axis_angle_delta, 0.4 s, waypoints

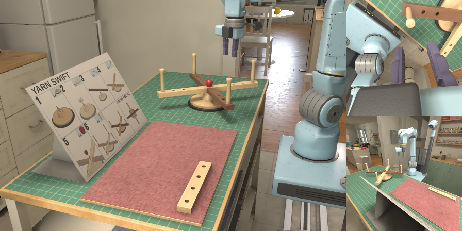R 365 41 268, 0 -1 -100, 82 -57 1, 32. Base. Camera 152 1213 551, 32 -86 -40, -94 -34 -2

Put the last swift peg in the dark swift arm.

done
